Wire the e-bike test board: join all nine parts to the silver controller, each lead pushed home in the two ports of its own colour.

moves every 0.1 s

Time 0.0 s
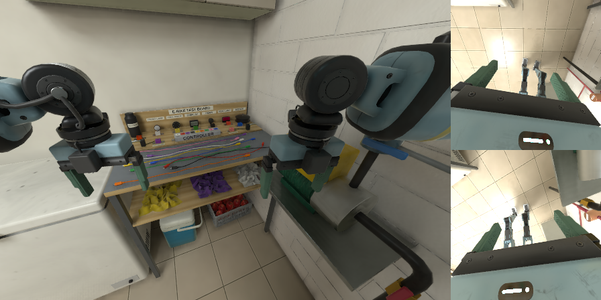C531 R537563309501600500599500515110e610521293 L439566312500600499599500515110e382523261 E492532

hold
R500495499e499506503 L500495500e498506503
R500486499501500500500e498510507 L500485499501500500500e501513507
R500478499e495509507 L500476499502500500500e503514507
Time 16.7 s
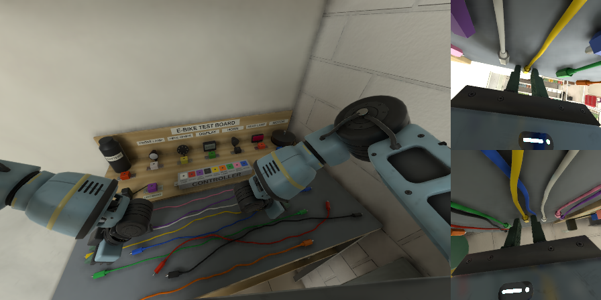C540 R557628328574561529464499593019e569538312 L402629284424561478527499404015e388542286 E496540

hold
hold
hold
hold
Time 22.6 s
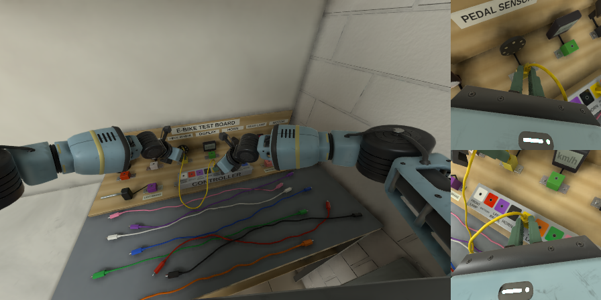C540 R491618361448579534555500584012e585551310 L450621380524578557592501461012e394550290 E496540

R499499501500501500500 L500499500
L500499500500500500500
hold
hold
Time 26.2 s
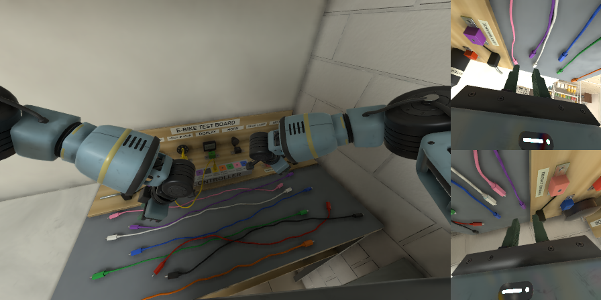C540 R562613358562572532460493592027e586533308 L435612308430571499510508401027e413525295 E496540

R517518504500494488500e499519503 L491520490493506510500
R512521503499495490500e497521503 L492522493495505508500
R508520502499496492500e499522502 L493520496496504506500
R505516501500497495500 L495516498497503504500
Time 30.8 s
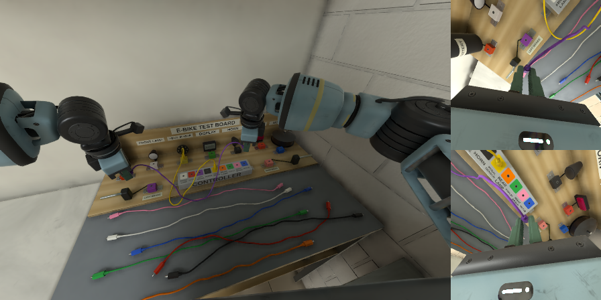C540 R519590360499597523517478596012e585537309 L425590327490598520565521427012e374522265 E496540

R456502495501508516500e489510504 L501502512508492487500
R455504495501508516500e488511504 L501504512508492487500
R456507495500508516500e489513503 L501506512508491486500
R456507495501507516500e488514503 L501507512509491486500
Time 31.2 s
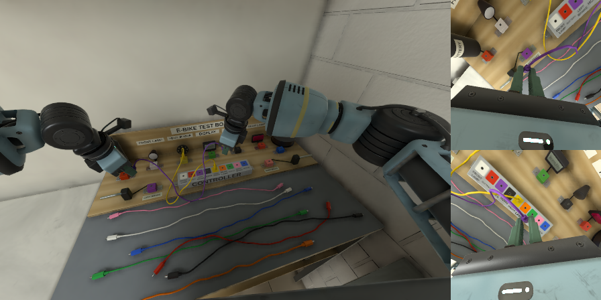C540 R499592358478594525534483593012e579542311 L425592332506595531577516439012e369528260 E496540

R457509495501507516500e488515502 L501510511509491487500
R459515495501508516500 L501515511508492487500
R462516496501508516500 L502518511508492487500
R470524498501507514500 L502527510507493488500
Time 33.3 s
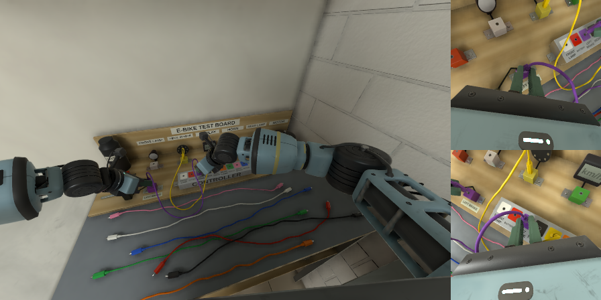C540 R475614357449579535556499583012e574563311 L426618340526580554591498460012e364545257 E496540

R500505500 L500505500
R500506500 L500506500
R500507500 L500507499
R500510500 L500511499
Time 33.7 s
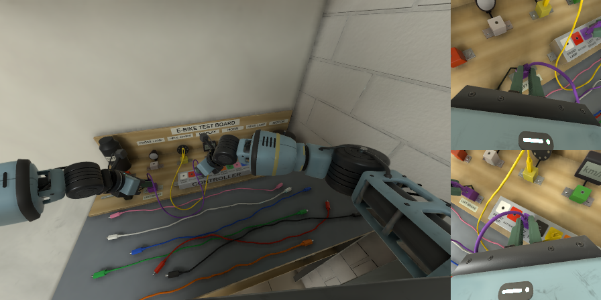C540 R475616357449579535556499583012e574564311 L426619341526579555591498459012e364546258 E496540

R500512500499500499500 L499515499498500501500
R500513500 L499518499
R500513500 L500514500
hold
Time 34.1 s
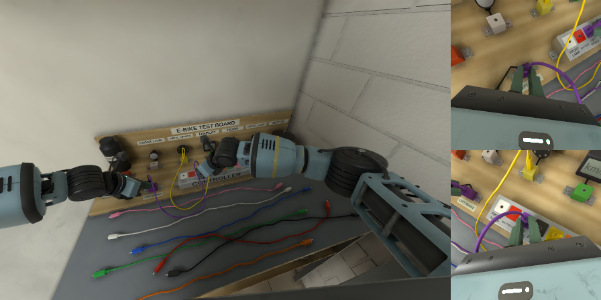C540 R475618358448578535556499583012e573566311 L426621341526579556591499459012e364547258 E496540

hold
R500508501 L500509501497500500500
R499504501498500499500 L500504501
R499501501499500499500 L500501501
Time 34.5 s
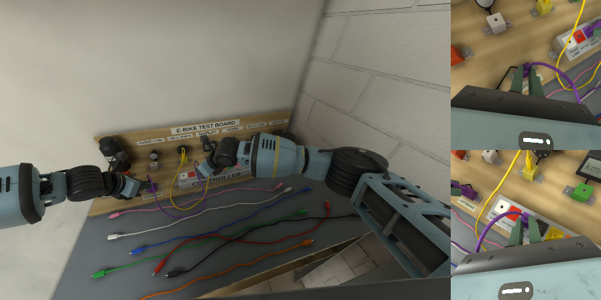C540 R475618357448578535556500583012e574565311 L426621340526579556591498459012e364547257 E496540

R499500501 L500500501
R499499501 L500499501
L500499501500500500500
hold
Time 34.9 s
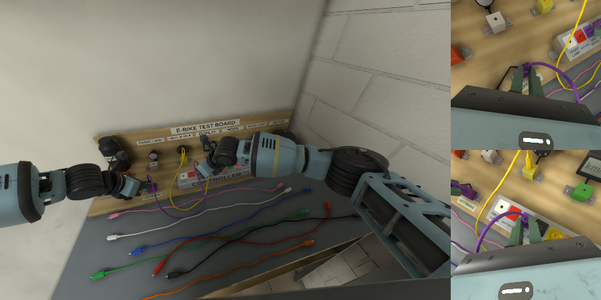C540 R475617356449579534556500583012e574565310 L426621339526580554591498459012e364546257 E496540

hold
R499500501500500501510 L500500501501500500510
R499501501501500501509 L500501501501500500509
hold
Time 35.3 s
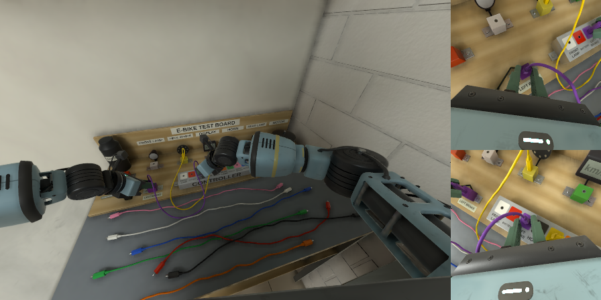C540 R475617357449579535556499583021e573565310 L426621340526579555591498459021e364546257 E496540

R501500500 L500501499
R501490499499499498500 L501490498499501501500
R500480498498499497500 L501477498498502502500e500485499
R500470496498499496500e497476504 L501465497497502504500e500479498
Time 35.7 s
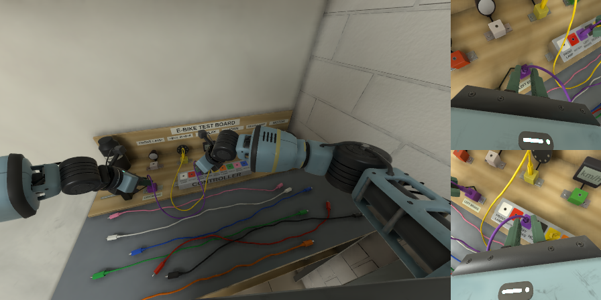C540 R475611356451581533555499584021e573562311 L427614339525581553591499458021e364543256 E496540

R503465494498498494500 L502459494496503506500e501479497
R513461490497497490500 L507458488494505508500e503478500
R525468484495497487500 L511464480492506510500e506476504
R536479480495497485500 L515475473491507512500
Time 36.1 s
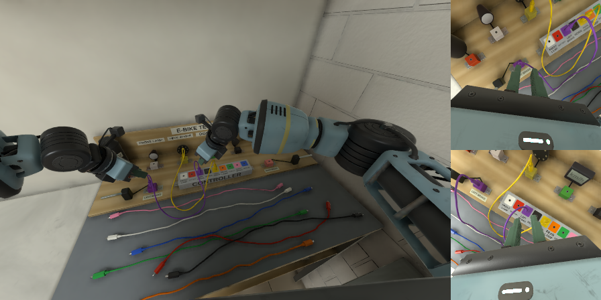C540 R482596351463589527551495586021e575549312 L430596333518588543587507451021e365533256 E496540

R544487476495496485500 L518485470491508513500
R549496475494496484500 L519496468490508513500
R551501476494496484503 L519501467490508513503
R552504477494496484500e525489493 L519504468490508513500e521481521
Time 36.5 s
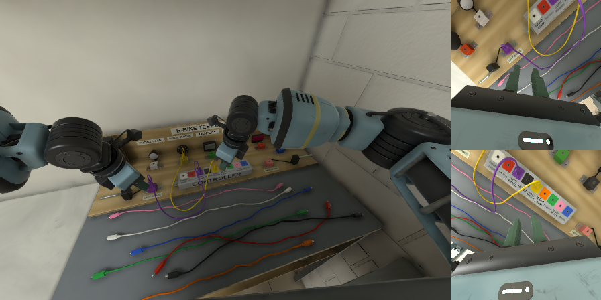C540 R504594340483597518544491589024e585542310 L439594319504596528578515439024e371526262 E496540

R553506478494496484500e524489492 L520506470490508513500
R554507481494496484500e523492491 L520506472490508513500
R555508483494496484500 L520507474490508513500
R555509485494496483500 L520509476490508513500
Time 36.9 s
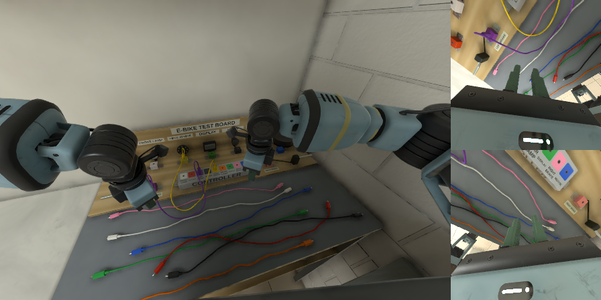C540 R527597332506599510536489593024e596539306 L447597307487598514566519428024e383518274 E496540

R555510487494497483500 L519510477490508513500
R555510489494497484500 L519509479490508513500
R556510490494496484500e521498489 L519509480491508513500
R556510492495496484500e519497489 L519510481491508513500
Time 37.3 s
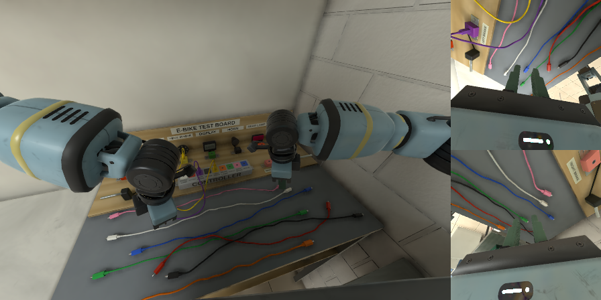C540 R551600327529596503527489596024e605538301 L456600297469595503552520417024e401515286 E496540

R555510493495496484503e518500488 L519511482490508512503
R554510493495496484500e517501488 L519511483490508512500
R554511493494496484500e514494489 L518511483490508513500
R554513493494496484500e513495490 L517513483490508513500
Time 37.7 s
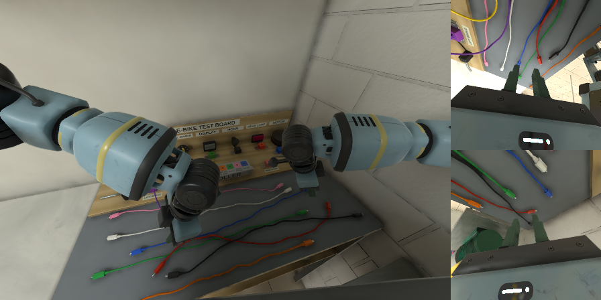C540 R575605324551586497519492598027e613537296 L464605290451587494538515409027e421519295 E496540

R553511494495496484500e514500489 L517512484491508513500
R552514493495496484500e515506489 L516514483491508513500
R550515493495496485500e513508490 L515514482491508512500
R546516493495497485500e511509492 L513516483491507511500
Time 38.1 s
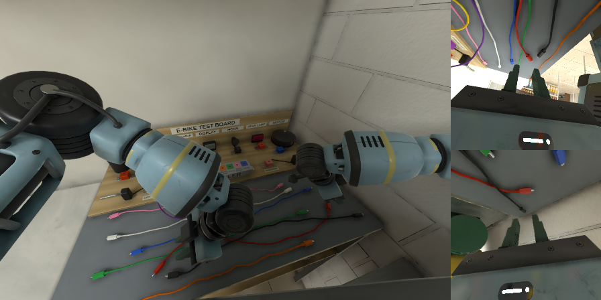C540 R598611321570572495512496599027e619539291 L471611283434574490524508403027e441526300 E496540

R539516493496497487500e506509495 L510516484492506510500
R529519493496497489500 L504519485494505509500
R519520493497498491500 L500521487495505507500
R511519494498498493500 L497520490496504506500
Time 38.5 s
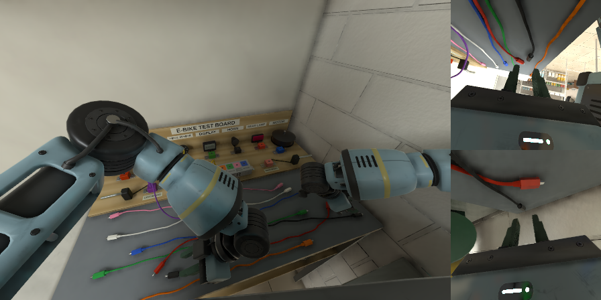C540 R609620318580559494508500600027e621544290 L473620277424564489516502401027e454537301 E496540

R506515495499498495500 L497515493497502504500
R503508497 L498508496498501502500
R501503499500500499500
R500500500
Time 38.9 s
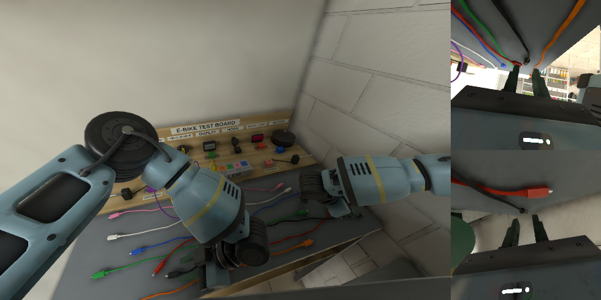C540 R610623317583556495506500600027e620546292 L472623275422562488515500401027e457541301 E496540

hold
R500500500 L500501499500500499496
R505501499 L496501499
R510501498 L491502499500500500500
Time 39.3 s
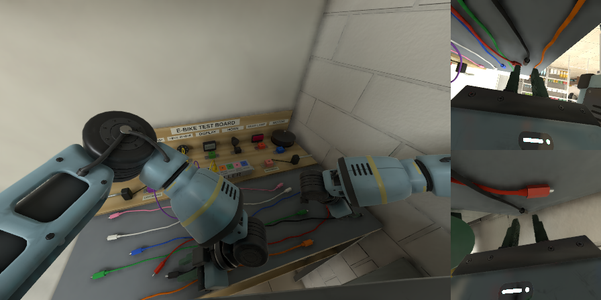C540 R612623317583556495507500600027e620546291 L471623275423562488514500401023e456541301 E496540

R513502498500501500500 L488503498
R514503498 L488504498
R512505498 L489506499
R509506498 L491507499
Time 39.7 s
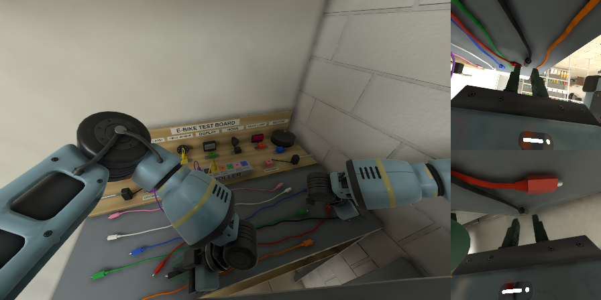C540 R617625316583556494507500600027e623547288 L466625274422562488515500401023e452541301 E496540

R505508499 L495508499
R502508500 L498508500
R501508500 L499507500
R500506500 L500506500
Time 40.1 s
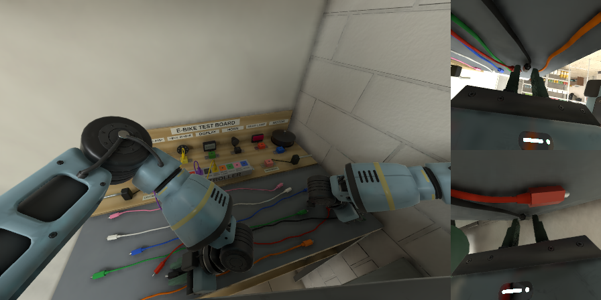C540 R618628316583556494507500600027e624548288 L464628274422562488514500401023e452544301 E496540

hold
hold
R500500500500500500473 L500500500500500500477
hold
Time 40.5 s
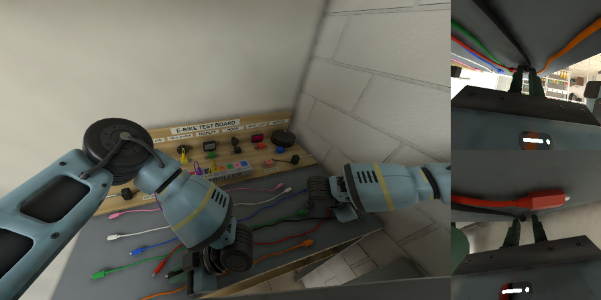C540 R618628316583556494507500600018e623549288 L465629274422562488514500401013e452544302 E496540

hold
hold
hold
hold
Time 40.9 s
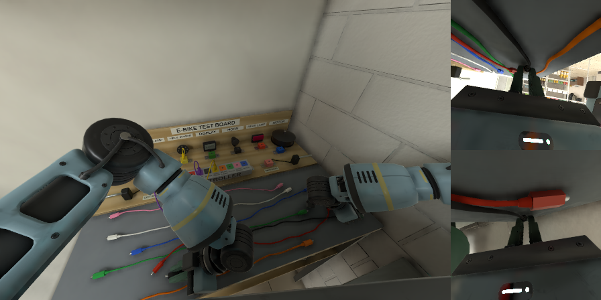C540 R618628316583556494507500600012e623549288 L465629274422562488514500401012e452544302 E496540

hold
R499499499500500501500 L500498500501500500500
R494491498501501503500 L501490501503498498500e497487500
R487480497502503506500e506487494 L502481501505495495500e490477500
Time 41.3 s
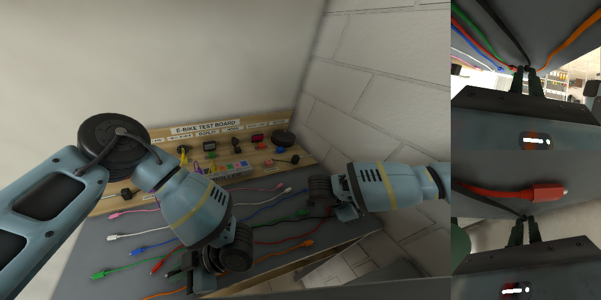C540 R617627315581558494508500600012e624548287 L465627274423563489516502401012e452542301 E496540

R480471496503504509500e508482491 L502472502507493493500
R475466497504505511500e508482490 L501466504509492492500
R471466505505505512500 L502466511511490491500
R468469515505505513500 L503469518511489491500
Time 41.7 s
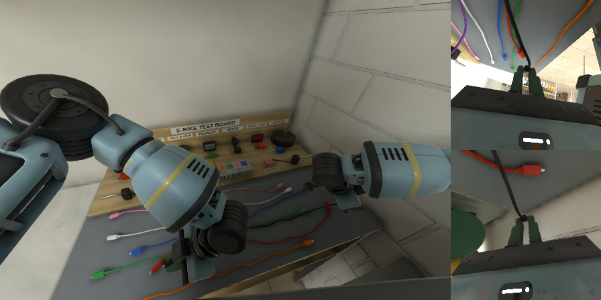C540 R605611316569572493516494599012e627540284 L466612278435575490531514406012e442527300 E496540

R466473524505505514500 L503473525511490491500
R465476529505506514500 L503476529512490490500
R464478533506506514500 L503477532512490490500
R464480535506505513500e482488515 L502479533511490490500e476481489
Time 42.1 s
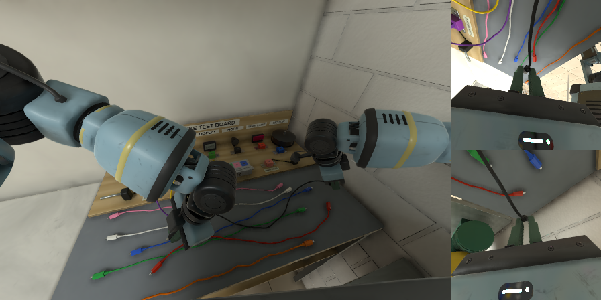C540 R589601329551586494526491596012e622535288 L467601291448585495548524415012e430517296 E496540

R464482537506505513500 L503481534511490490500
R464482538506505513500 L503483535512490490500
R465486537505505514500 L504486535512490490500
R465487537506505514500 L504487534512490491500
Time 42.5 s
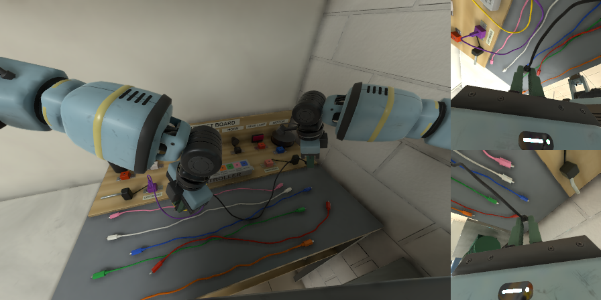C540 R574594346533594498536490593012e613533295 L468594306461592503564530429012e421512292 E496540

R466488537506505514500 L505489533511490490500
R466490536506505513500e479498513 L506491533511490490500e490496495
R465492534506505513500e479499513 L506494532512490490500e493498495
R465493534506505514500e479502512 L507496532512490490500e493500498
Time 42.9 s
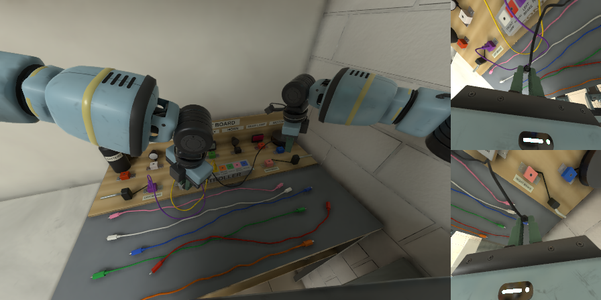C540 R558589361513599504545490589012e603532301 L471591320474595515578530445012e416510290 E496540

R466496533506506514500 L508498531512490490500e495503500
R466497533506506514500 L508499531512490490500e497502500
R467499532506505514500 L508501530512490490500
R467500531506505513500 L508503530512490490500
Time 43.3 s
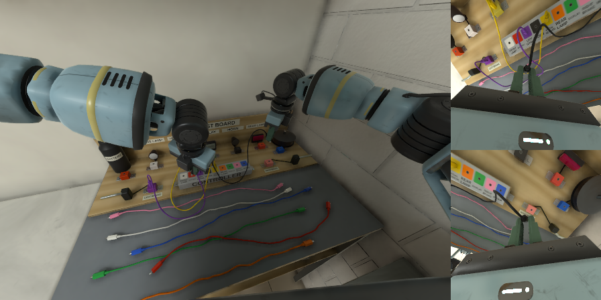C540 R543589375493599512554494584012e593535306 L474591334484594529589526464012e415512291 E496540

R467503530506505513500 L509505530512490489500
R467504530507506514500 L509507529511490489500
R468507529507506514500 L509509528511491490500
R469510528506505514500 L509510528512490490500
